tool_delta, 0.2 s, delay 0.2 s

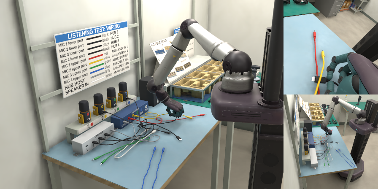R 165 701 1468, 4 98 17, 97 0 -23, 0, tips 17 37 106, 24 52 108, 6 44 65, -10 41 58, -22 40 53. Base. Camera 729, -2 35 94, 100 4 0

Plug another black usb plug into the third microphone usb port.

R501500495500500500500t502511494i497490493m500501498r500501498l500501498
